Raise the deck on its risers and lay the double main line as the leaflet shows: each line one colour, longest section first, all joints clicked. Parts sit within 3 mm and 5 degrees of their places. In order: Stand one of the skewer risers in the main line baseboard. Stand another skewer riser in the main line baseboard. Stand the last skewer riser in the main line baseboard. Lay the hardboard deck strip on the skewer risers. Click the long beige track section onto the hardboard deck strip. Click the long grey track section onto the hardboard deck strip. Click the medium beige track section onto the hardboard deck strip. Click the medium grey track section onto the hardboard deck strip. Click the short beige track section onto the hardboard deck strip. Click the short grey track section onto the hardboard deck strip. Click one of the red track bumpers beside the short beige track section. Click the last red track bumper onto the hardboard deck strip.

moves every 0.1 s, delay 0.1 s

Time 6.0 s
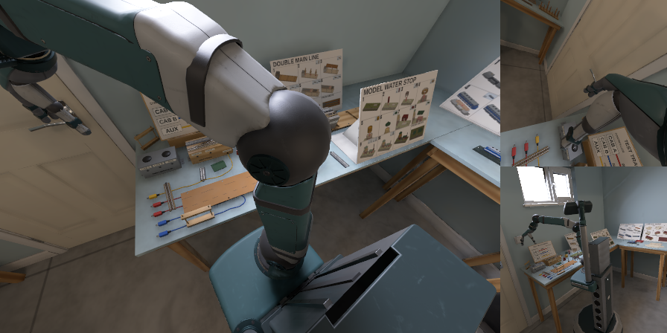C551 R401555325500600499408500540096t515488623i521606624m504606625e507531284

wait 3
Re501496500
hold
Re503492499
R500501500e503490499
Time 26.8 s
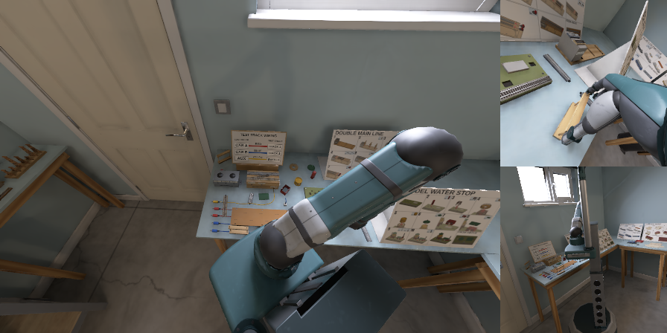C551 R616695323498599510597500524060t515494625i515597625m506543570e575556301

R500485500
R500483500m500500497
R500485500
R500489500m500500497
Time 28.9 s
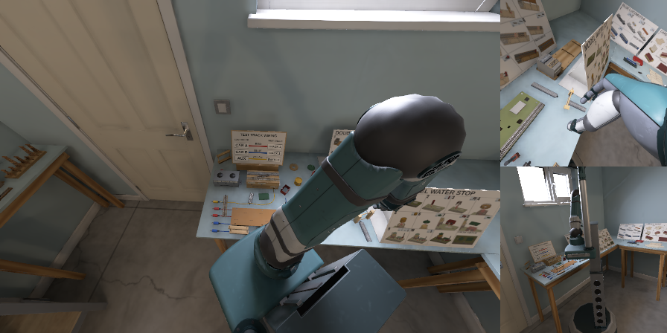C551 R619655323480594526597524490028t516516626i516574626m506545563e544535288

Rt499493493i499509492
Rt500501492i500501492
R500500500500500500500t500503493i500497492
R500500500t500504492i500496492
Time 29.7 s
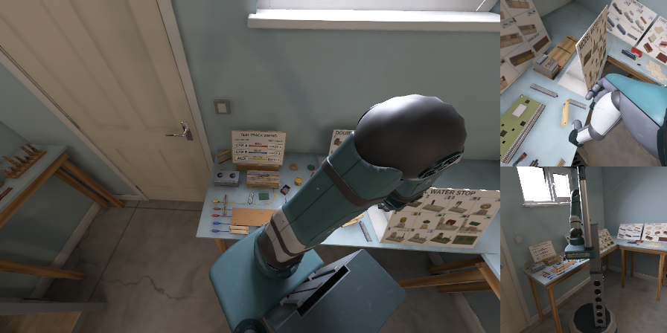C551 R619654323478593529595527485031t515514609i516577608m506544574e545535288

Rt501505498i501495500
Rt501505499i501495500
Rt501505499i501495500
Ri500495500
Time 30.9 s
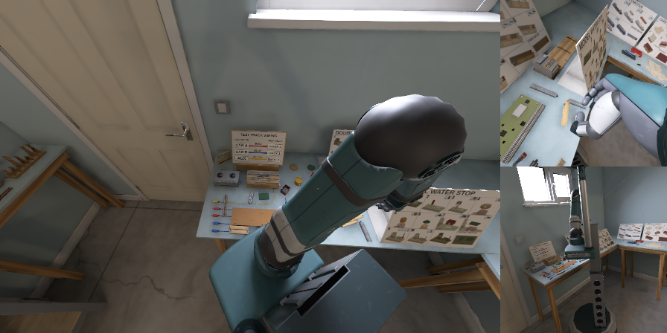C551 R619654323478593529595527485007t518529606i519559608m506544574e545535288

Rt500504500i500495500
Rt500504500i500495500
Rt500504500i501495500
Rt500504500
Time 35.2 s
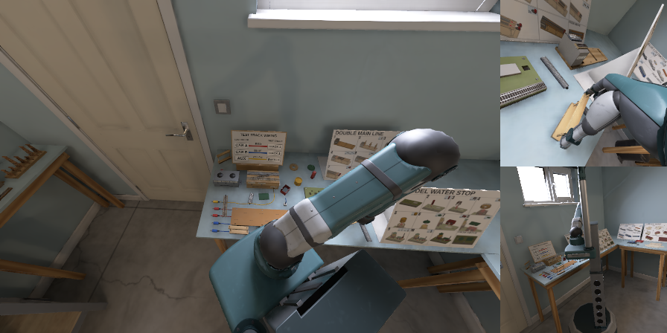C551 R624696326498600506596500529066t515489623i516598626m506544574e578559303

Rt500518504i500491502m500500497
Rt500522504i500482503
Rt500519503m500500497
Ri500482503m500500497
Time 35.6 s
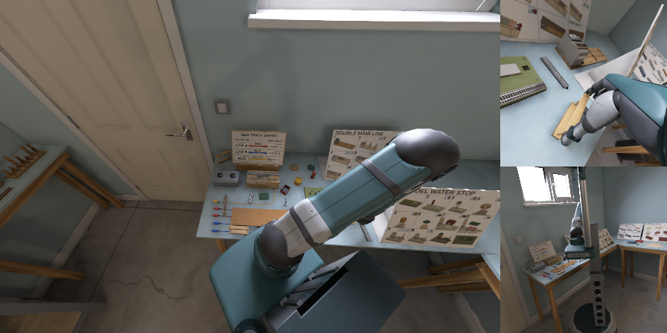C551 R624696326498600506596500529063t515493625i515599626m506544572e578559303

Rt500519503m500500497
Rm500500497
hold
Rm500500497
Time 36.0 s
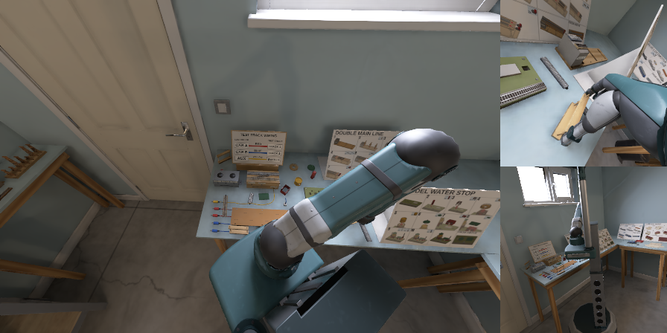C551 R625696326498600506596500529063t515493625i515598626m506544568e578558303

R500498500
R500496500m500500497
R500492500
R500488500m500501498
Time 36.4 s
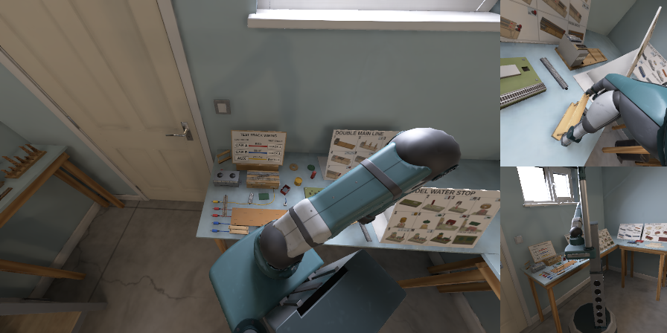C551 R624694326498600506596500529063t515493624i515598626m506544565e577557302

R500484500
R500482500
R499485500
R500489500
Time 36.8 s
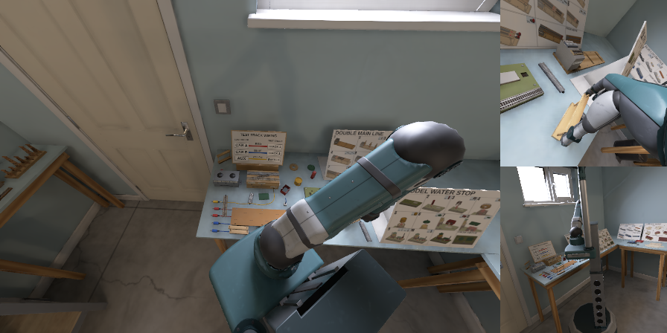C551 R624688326498600506596500529063t515493624i515597626m506545564e572552300

hold
hold
R500500500
hold
R500498500
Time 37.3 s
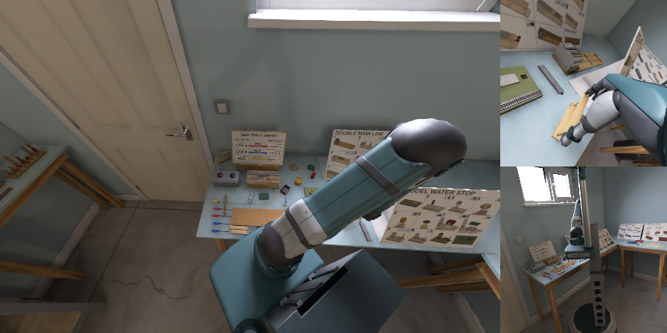C551 R624686326498600506596500529063t515493624i515597626m506545564e571551300

R500490500
R500479500
R500468500500501501500
R500460501501502502500
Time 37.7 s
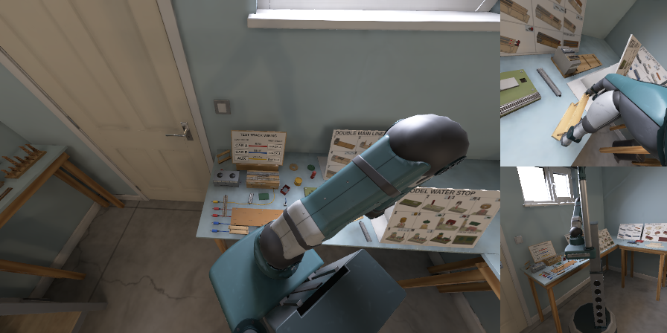C551 R624680326498600506596500529063t515493624i515597626m506545564e567548299

R501453502502505504500
R502449502503507506500
R503451503504510508500
R503456504505513510500
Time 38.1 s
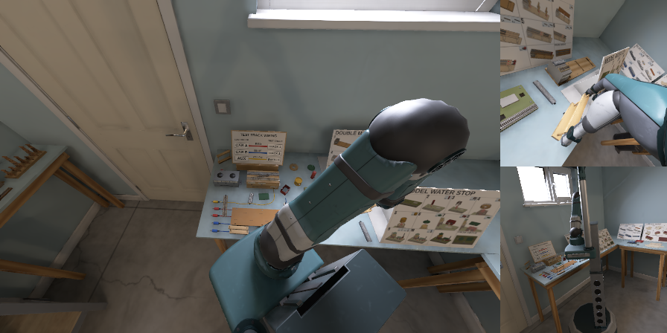C551 R625658328491599511598507519063t515492624i515597626m506545564e550537291

R504465505505514511500
R504472505504514511500
R503479504504514511500
R503483504504515511500t499519503i501483503m500500499
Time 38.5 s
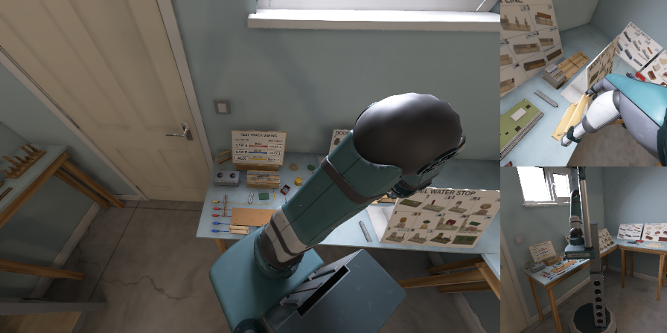C551 R626645330479595521598522500063t515493624i515597626m506545564e544535289

R503486505503515511500
R503489505503515510500
R503491505502515510500
R502492505502516510500
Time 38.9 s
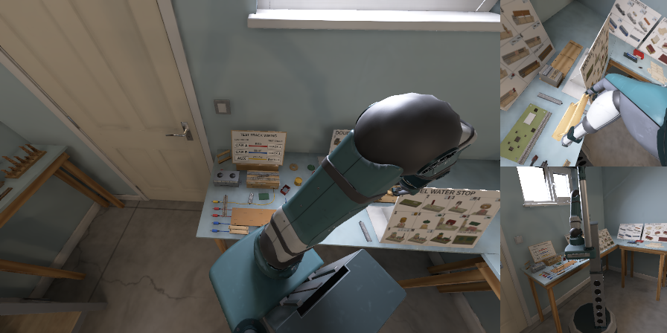C551 R627639332470590531591537479063t514493624i516597626m506545563e546535290

R502494505502516510500
R502495505501515509500
R502496505500515509500
R502497505500516509500
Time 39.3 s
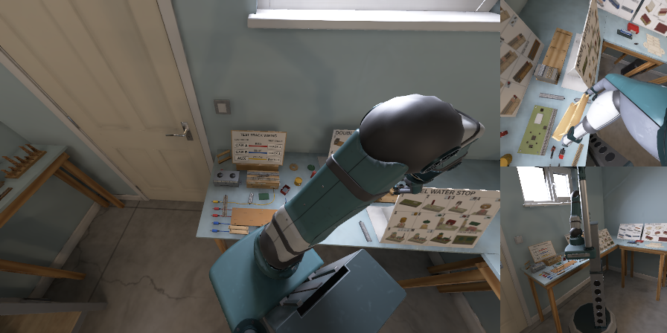C551 R628637334467586539579548463063t514493624i516597626m506545563e548536291

R502497505499516509500t501519503
R502498505499516509500
R502499505498516508500
R502499505498515508500
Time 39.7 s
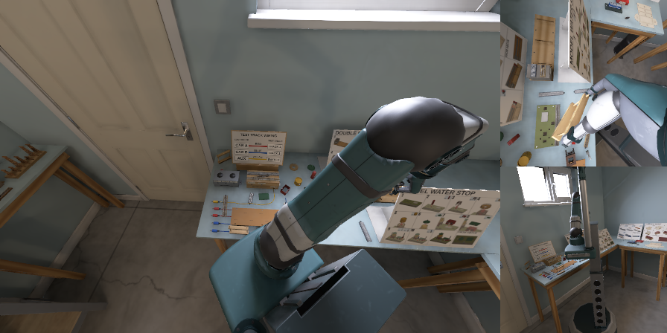C551 R628636337466581547559558443063t514493624i516597626m506545563e553539294

R501499505498513507500
R501500504498511505500
R500500503498509504500
R500500502499506503500t502519503i500483502
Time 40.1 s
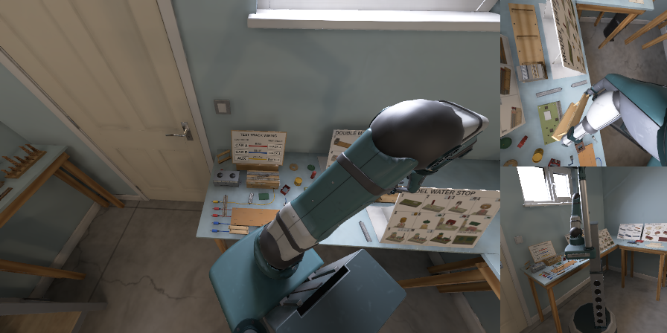C551 R629636339468580551544560433063t514493624i516597626m506545563e556540296

R500500502499503502500
hold
hold
hold
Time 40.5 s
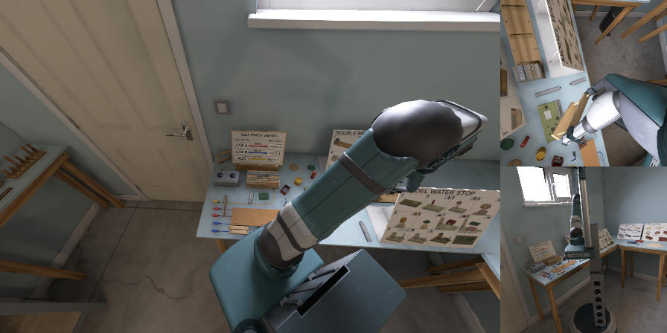C551 R629636339468580551540560431062t516493625i516597626m506545563e557541297

B499500502
B497500508
B493500516
B489500526
B486500534
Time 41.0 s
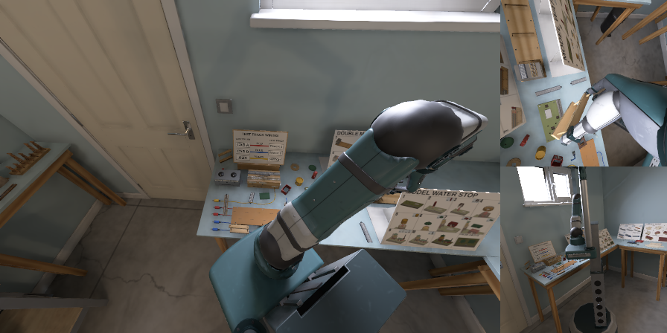C551 R629636339468580551540560431062t516493625i515597626m506545563e557541296

B483499542
B479499550
B476499556
R500500500 B474499562
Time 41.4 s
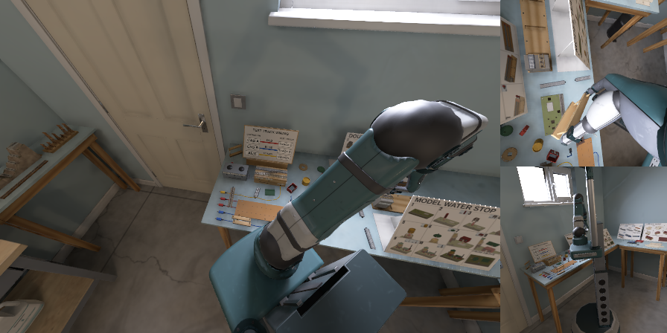C551 R629636339468580551540560431062t516493625i515597626m506545563e557541296

B472498568
B469498574
B467498577
B467498579
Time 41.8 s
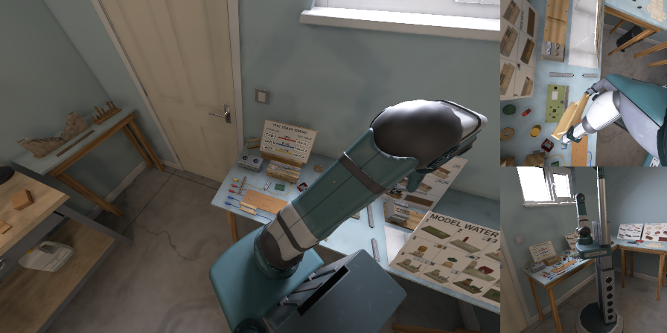C551 R629636340468580551540560431062t516493625i515597626m506545563e557541296

R500500500 B466497582
B465497584
B465497584
B465497582
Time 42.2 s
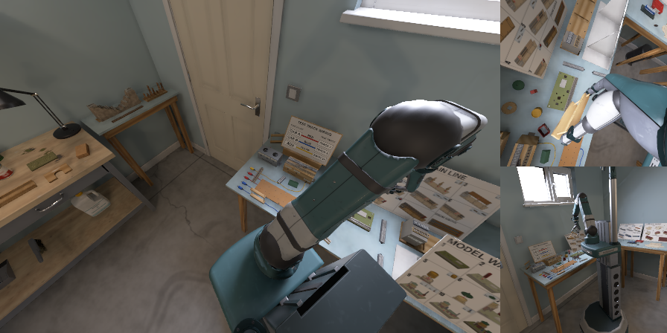C551 R629636340468580551540560431062t516493625i515597626m506545563e557541296

B466497581
B467497578
B469497575
B470498570
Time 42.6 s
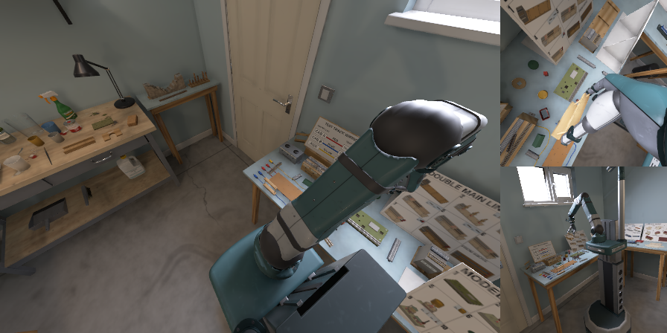C551 R629636340468580551540560431062t516493625i515597626m506545563e557541297

B472498564
B475498559
B478498554
R500500500 B481498546
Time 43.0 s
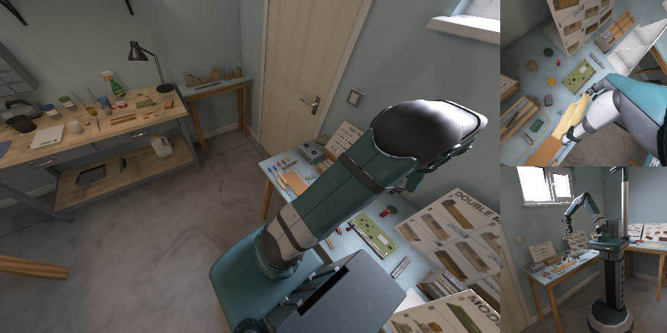C551 R629636340468580551540560431062t516493625i515597626m506545563e557541297

B484499538
Rt499517503i500482503 B487499530
B491499523
R500499500 B495499515
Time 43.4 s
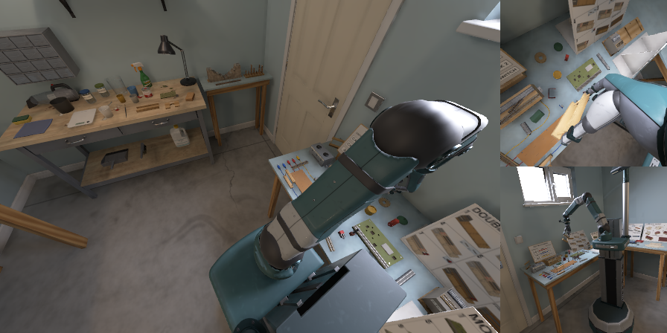C551 R629636340468580551540560431062t515493625i515598626m506545563e557541297

B497499506
R500500500 B492499496
B482499483
B470500468
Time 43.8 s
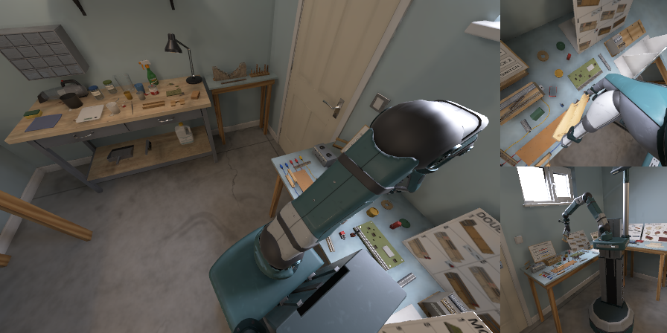C551 R629636339468580551540560431064t515491624i515596627m506545563e557541296

R503500496500501500500 B458501453
Rt501520503i500484502 B449502444
B442503438
B436504432
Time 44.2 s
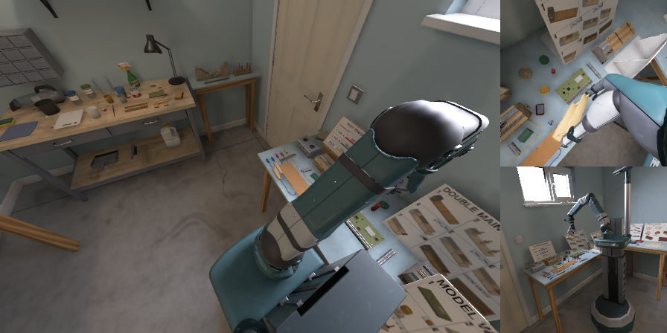C551 R629636339468580551539560431063t515492624i515597626m506545563e559541293

R500499499500500500500 B433505430
R500499498 B433505431
Ri501482503 B436505435
B441505440
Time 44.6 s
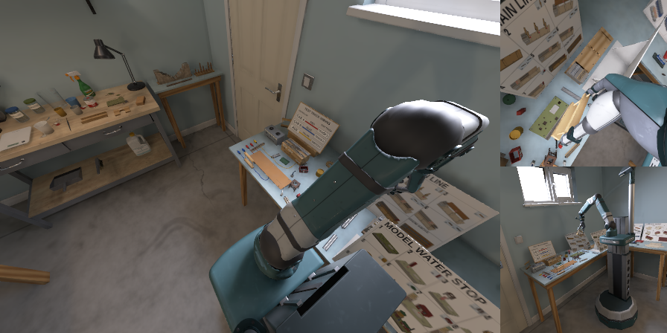C551 R629636339468580551539560431062t515493624i515597626m506545563e559541293

B448504448
B456503459
B467503470
R498500502 B479502481
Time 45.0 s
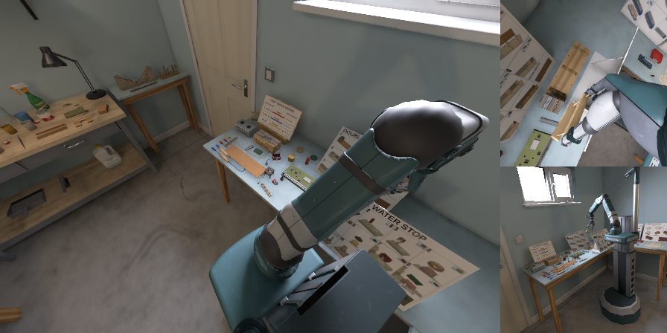C551 R629636339468580551539560431063t515492624i515597626m506545563e558541295

R498500503 B491502494
hold
hold
hold
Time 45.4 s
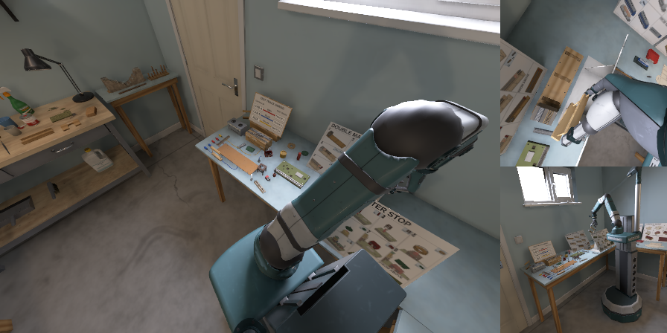C551 R629636339468580551539560431063t515492624i515597626m506545563e557541296

R500500499
hold
hold
R500489500 B500500500
